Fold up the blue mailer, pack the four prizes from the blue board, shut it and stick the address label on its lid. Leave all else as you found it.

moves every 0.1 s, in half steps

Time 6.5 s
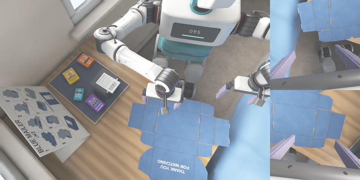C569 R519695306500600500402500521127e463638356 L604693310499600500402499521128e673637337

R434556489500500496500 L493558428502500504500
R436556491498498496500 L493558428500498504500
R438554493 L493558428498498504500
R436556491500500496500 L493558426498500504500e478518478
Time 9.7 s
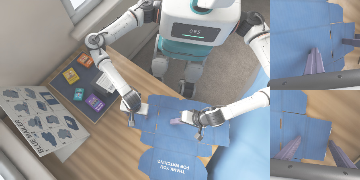C569 R492732302505600499402505520090e448658365 L539731293450586509416449518000e640663316

hold
hold
R504506500
R506502498
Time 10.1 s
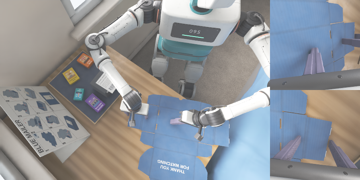C569 R492732302504600499402504520091e448658365 L539731293450586509416449518000e640663316

R512502498
R514500496
R512490496502500504500
R512478496502500512500
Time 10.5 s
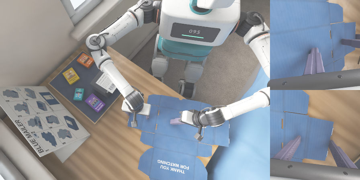C569 R494731302503600500402503520091e449657363 L539731293450586509416449518000e640663316

R516476496504500520500
R518482496506500526500
R520488496507498530500
R522490496507498530500
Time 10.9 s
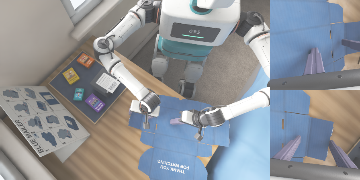C569 R496726301478597504405477519092e459653355 L539731293450586509416449518000e640663316

R524490494506500528500
R522492494506500524500
R510498498500498502500
R496504500496498478500
